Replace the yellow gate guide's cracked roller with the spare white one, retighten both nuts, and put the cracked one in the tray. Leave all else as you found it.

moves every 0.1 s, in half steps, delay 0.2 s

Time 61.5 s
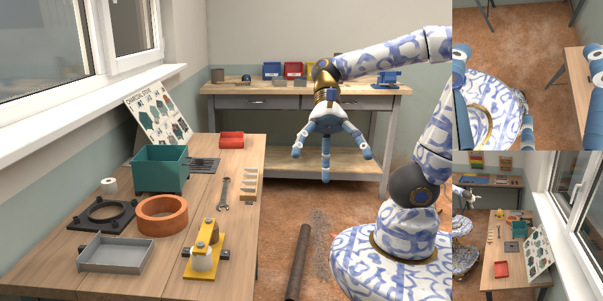C521 R558572421488565425422541548142t500418647i571541647m429541647e638515436

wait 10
R500500500500506494500t500506500i495497500m505497500
R500500500499510489500t500512500i490494500m510494500
Ri490494500m510494500
R500500500499502498500t500509499i491495499m509495499
Rt500506500i491495500m509495500
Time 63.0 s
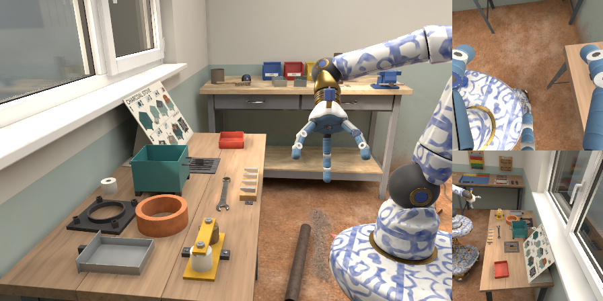C521 R558572421487565425427544551131t500427647i564537647m436537647e638515435

Rt500506500i490495500m510495500
Rt500506500i490494500m510494500
Rt500507500i490494500m510494500
R500498500t500507500i490494500m510494500
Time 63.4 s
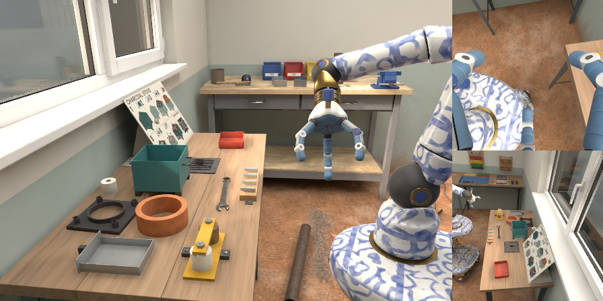C521 R558572421488565425427545551112t500434647i554531647m446531647e638515435

R500492500t500508500i490494500m510494500e500492500
R500478500t500508500i490494496m510494496e500478500
R500462500t500509500i490494492m510494492e500464500
R500450500t500509500i490494488m510494488e500458500
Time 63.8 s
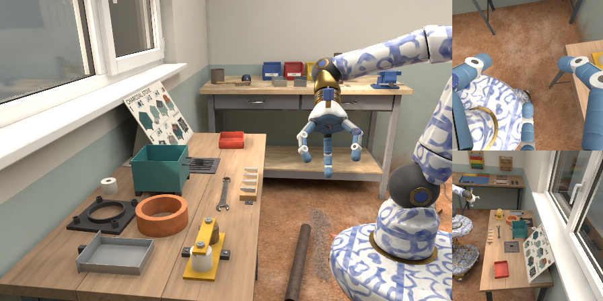C521 R558572421488565425427545551088t500443647i543525647m457525647e638514435

R500448500t500509498i491495489m509495489e500456500
R500452500t500511493i496498494m504498494e500456500
R500454500t500512489i497499497m503499497e500456500
R500456500t500512489i501500500m499500500e500456500
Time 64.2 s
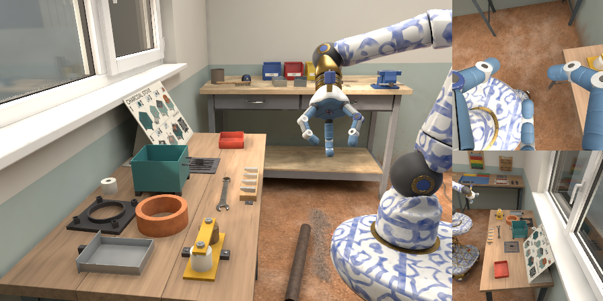C521 R558562421487565425427545551060t500454646i529517636m471517636e638506435

R500458500t500511497i492495496m508495496e500456500
R500466500t500498502i499499500m501499500e498456501
R500480500t500499499e496466501
Rt500502497i497499499m503499499
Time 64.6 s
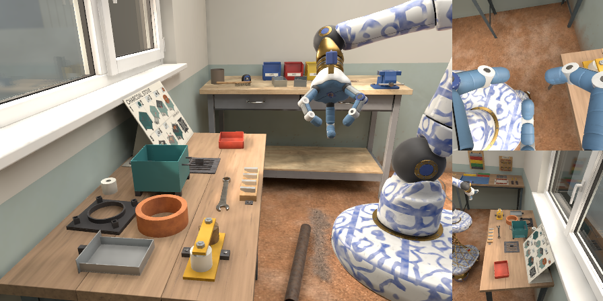C521 R558552421487565425427545551046t500469635i527515633m473515633e638497435

Rt500502495i502501500m498501500
Rt500501498
Rt500499499
hold
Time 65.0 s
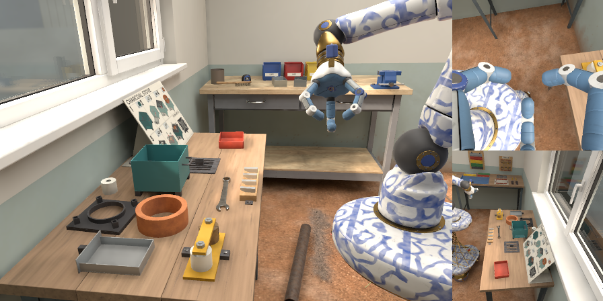C521 R558550421488565425427545551041t500470634i524514632m476514632e638492435

B502498502
B509494510
B519487521
B528480531
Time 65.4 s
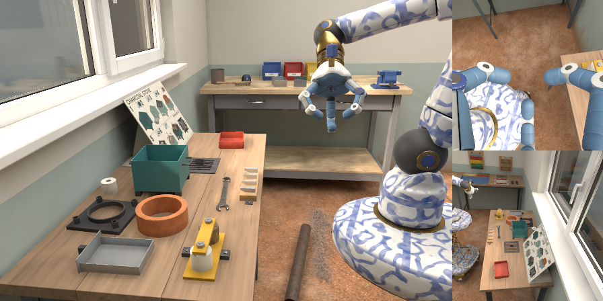C521 R558550421488565425427545551046t500469633i527515632m473515632e637492437

B536474539
B542471545
B546469550
B547469551
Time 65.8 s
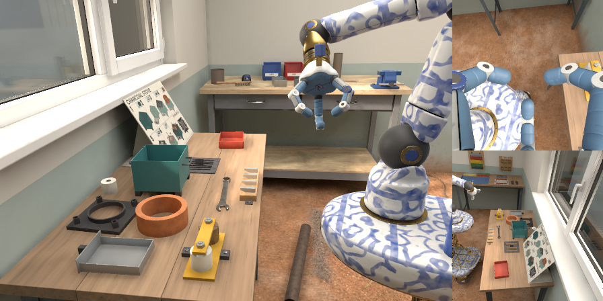C521 R551550429495565424422545544046t500469633i527515632m473515632e628492453

B546469550
B543471546
B537474540
B529479532
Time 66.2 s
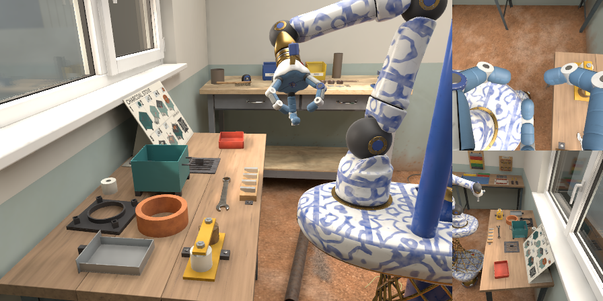C521 R540550438507565424416545531046t500469633i527515632m473515632e612492473

B520485523
B511493512
hold
hold
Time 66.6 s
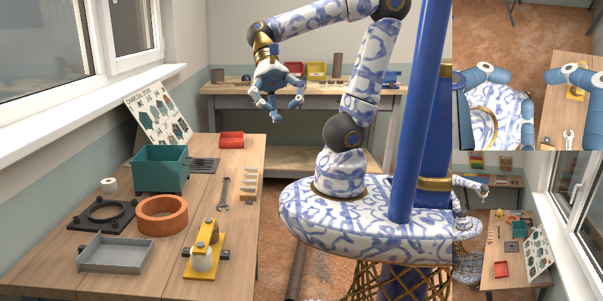C521 R533550442513565425414545524046t500469633i527515632m473515632e604492482

hold
hold
hold
hold
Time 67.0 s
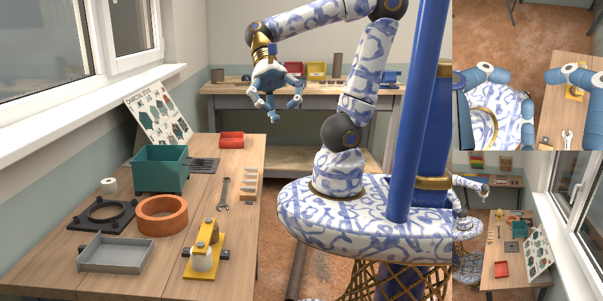C521 R533550442513565425414545524046t500469633i527515632m473515632e603492482

hold
R498504499502500501500
R486518498508502500500
R468540495520506502500e479494502
R448564493532510505500e468492503
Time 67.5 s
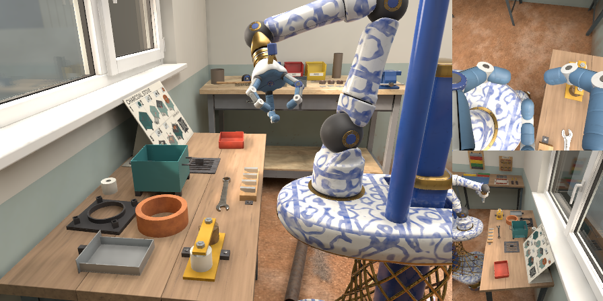C521 R532550442513566426414545524046t500469633i527515632m473515632e603492482

R431584492542512513500e456492499
R415592485548512521500e445490494
R401588474547508531500e441492488
R396578458544504542500e441494482
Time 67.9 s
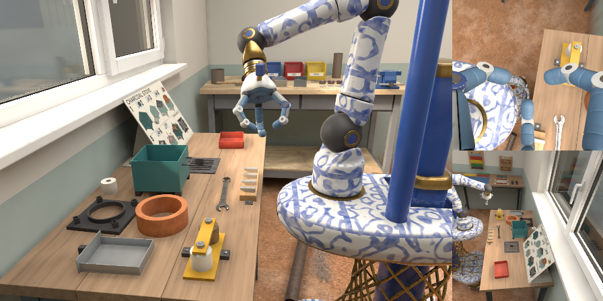C521 R522564441507580441414535538046t500469633i527515632m473515632e596491482

R400560438532498552500e447496476
R412540417521492554500e452498471
R428524405510488551500
R450512403501486544500
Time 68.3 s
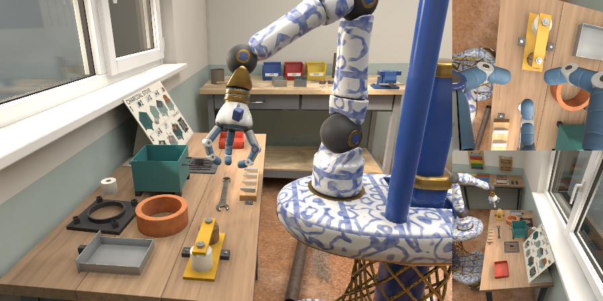C521 R498582432478592469410493544046t500469633i527515632m473515632e580489476

R469502415496488534500
R485498439495490524500
R495498469
hold
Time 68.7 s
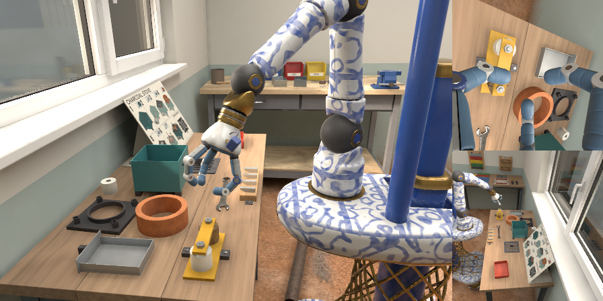C521 R488584413456584468412468536046t500469633i527515632m473515632e574490471

hold
R500502500498502499500
R499508498495516488500
R497516495494532473500
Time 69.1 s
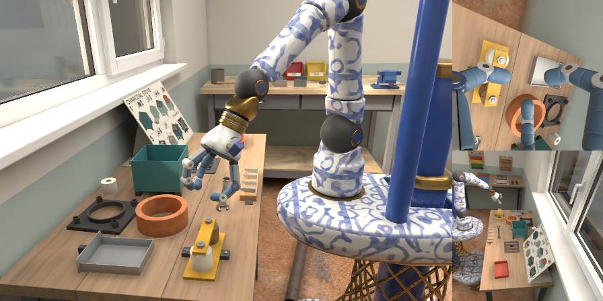C521 R487584411454582466413466535046t500469633i527515632m473515632e574490470

R496524493491550462500
R497528491491564455500
R497532491494572452500
R497534489497576453500e450520445
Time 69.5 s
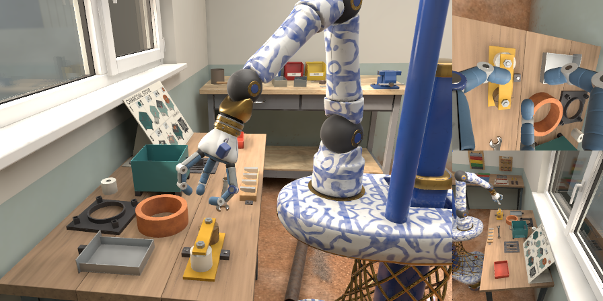C521 R487587410462588472418482555046t500469633i527515632m473515632e569490467

R497534489503580457500
R497534489507580462500
R497538491510578466500
R497544491511572470500
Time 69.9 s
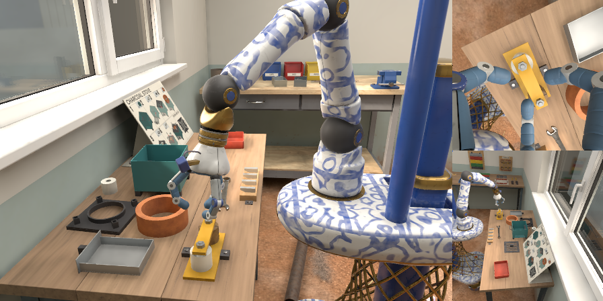C521 R487595408484598488466506594046t500469633i527515632m473515632e556496453

R498544491510552480500
R499538496507530492500
R500520500503512497500
R500506500
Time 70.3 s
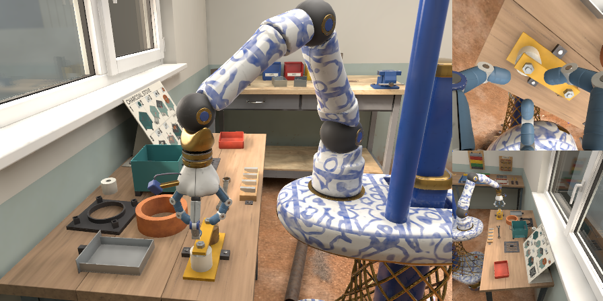C521 R487603407500600499508501600046t500469633i527515632m473515632e548502445

hold
hold
R499516504499500502500t500504499i495498500m505498500
R498532506t500510499i491495500m509495500
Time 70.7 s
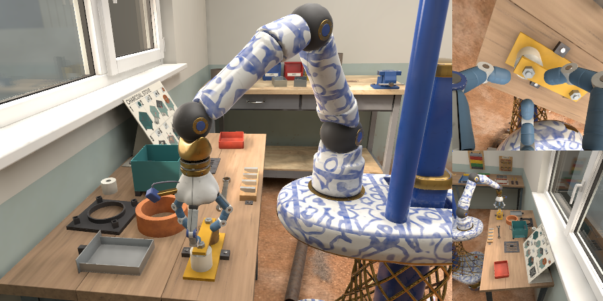C521 R487606406501600500514499599046t500469633i527515632m473515632e547503443

R499534504500502500500i491495500m509495500
R499526502t500505500i496497500m504497500
R500520500t500502500i497498500m503498500
R500516500t500502500
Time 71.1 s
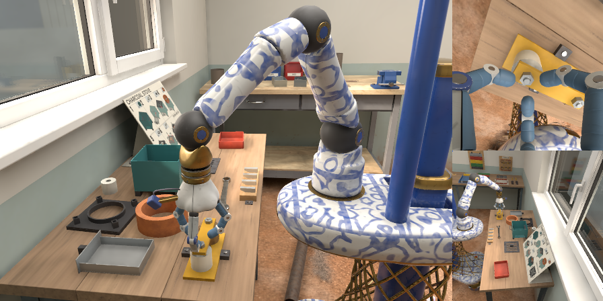C521 R487611407501600500514500599031t500477632i520512633m480512633e546505442

Rt500502500
Rt500501499i495497498m505497498
Rt500505497i491495495m509495495
Rt500501500i500501500m500501500
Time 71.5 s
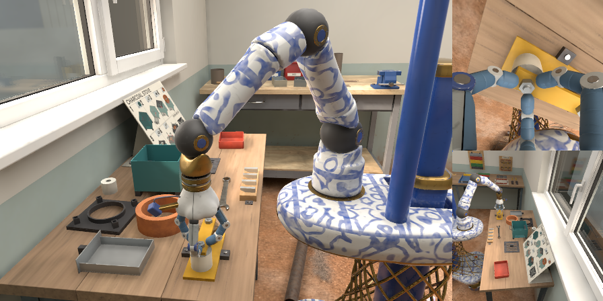C521 R487615407501600500515500599024t500480632i517510632m483510632e544506441

Rt500501502i500500502m500500502
Rt500502502i503502502m497502502
Rt500504501
R500500500500498500500t500505500i501500500
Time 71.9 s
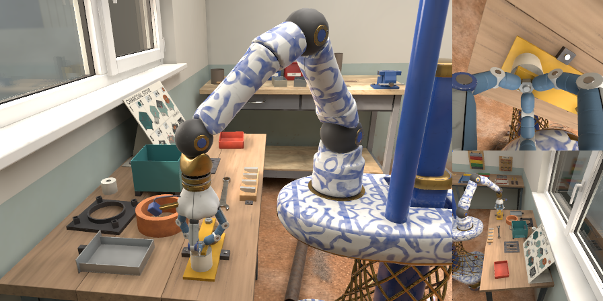C521 R487614407500600500515500599019t500481632i514508632m485509632e544506441

Rt500500499
Rt500502498i496498498m504497498
R501500502500494500500t500506495i490495494m510494494
R502500501500476500500t500511493i486492490m515491490
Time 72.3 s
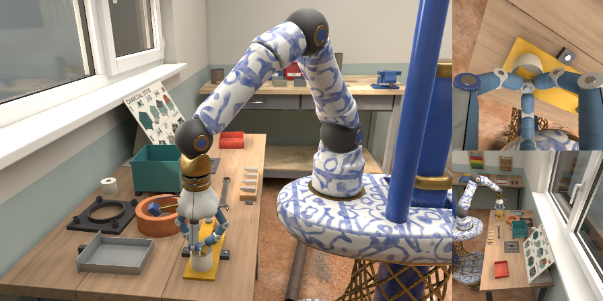C521 R487615407500600500514500599018t500485633i515509632m484509632e544506441

R500500500500452500500t500511493i487493491m513493490
R500498500500420500500i488493491m512493491
R500498500500394500500
R500500500500382500500
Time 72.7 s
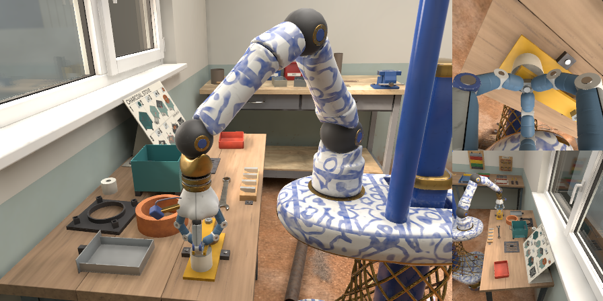C521 R487615407500600500496500600012t500486631i512507630m488507631e544506442

R500500500500380500500
R500500500500380500500
R500500500500380500500
R502500501501380498500
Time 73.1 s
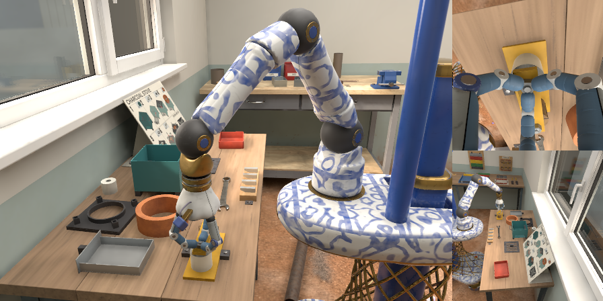C521 R487615407500600501424500565012t500486631i512507631m488507631e541505446

R502500501501380498500
R500500500500380500500
R500500500500380500500
R500500500500380500500
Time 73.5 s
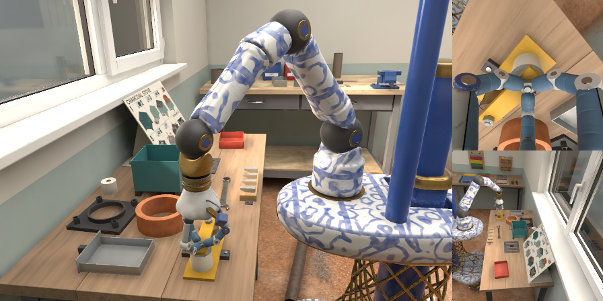C521 R487615407500600500404500471012t500486631i512507631m488507631e536506452

R500500500500380500500
R500500500500380500500
R500500500501382498500
R500500500500382500500
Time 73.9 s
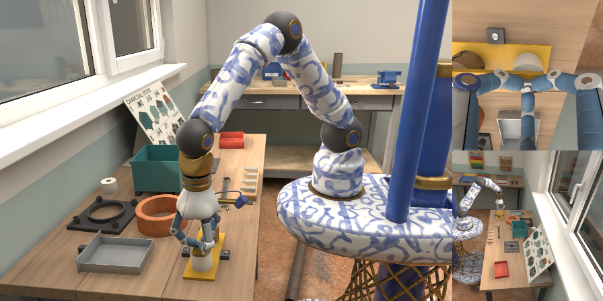C521 R487614407500600500462500408012t500486631i512507631m488507631e532507457

R500500500500380500500
R500500500500380500500
R500500500500380500500
R500500500500380500500
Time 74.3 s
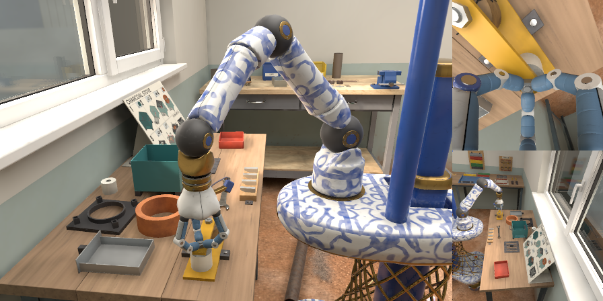C521 R487614407500600500547500412012t500486632i512507631m488507631e528509463

R500500500500380500500
R500500500500380500500
R500500500499388502500
R500500500499430502500
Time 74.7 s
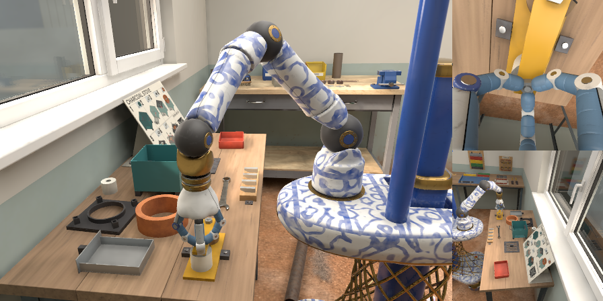C521 R487614407501600500595499470012t500486632i512507631m488507631e524512467

R500500500500474500500
hold
hold
Rt500507495i491494494m509493493
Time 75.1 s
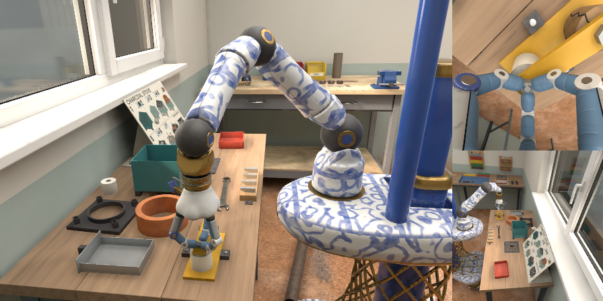C521 R487614407500600500597500523012t500486632i512507631m488507631e521514470

R499502502t500503498i497498498m503498498
Rt500499500i501500500m499500500
R499502502500508500500i501501500m499501500
R500500500500548500500t500498500i502501500m499501500
R500500500500592500500t500497500i502501500m498501500
R500500500500614500500i502501500
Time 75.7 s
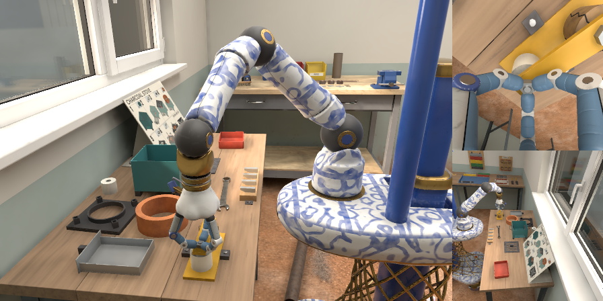C521 R487614407500600500598500521015t500485632i513508631m487508631e521514470

R500500500500618500500t500498500i502501500
R500500500500620500500i501501500
R500498500500620500500
R500498500500618500500i500500501m499500501
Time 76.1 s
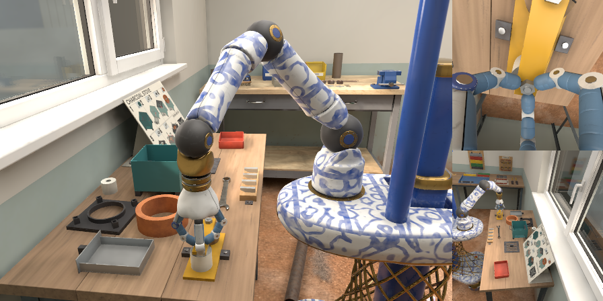C521 R487615407500600500579500439020t500482632i515509631m485509631e527510463

R500500500500618500500t500499500i501500501
R500500500500618500500m499501501
R500500500500616500500t500499501m499501501
R500498500500618500500i501501501
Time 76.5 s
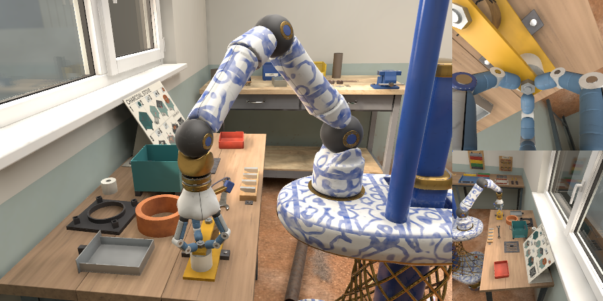C521 R487615407500600500503500400021t500481632i516509632m484509632e532507458

R500498500500618500500
R501500502500618500500
R501500502500618500500
R500500500500618500500
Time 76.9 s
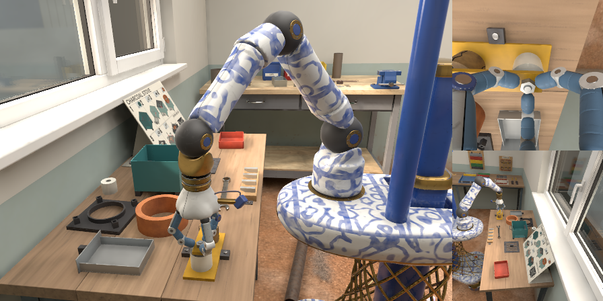C521 R487615407500600501426500433023t500480633i517510632m484510633e536506453

R500500500500618500500
R500500500500618500500
R500500500499618502500m499500500
R500500500499616502500
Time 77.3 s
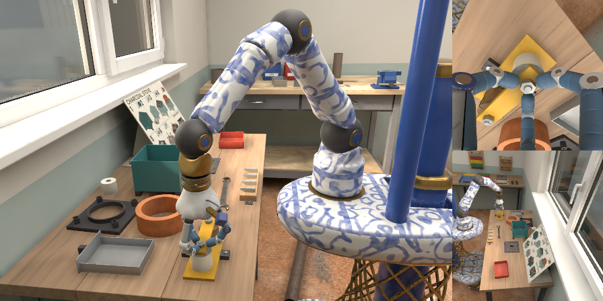C521 R487615407501600501400501503023t500480633i517510632m484510633e538506449

R500500500500616500500
R500500500500618500500
R500500500500618500500
R502500501500618500500
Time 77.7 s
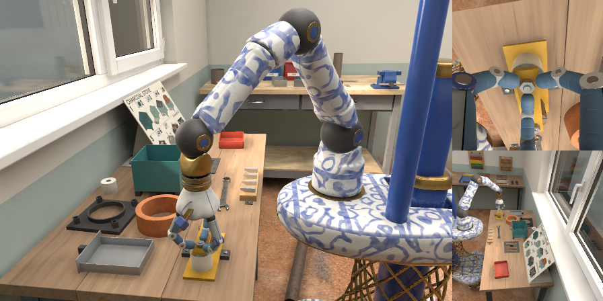C521 R487615407500600500438500578024t500480633i517510632m483510633e542505444

R500500500500610500500e513500485
R500498500499570502500
hold
R500500500500504500500
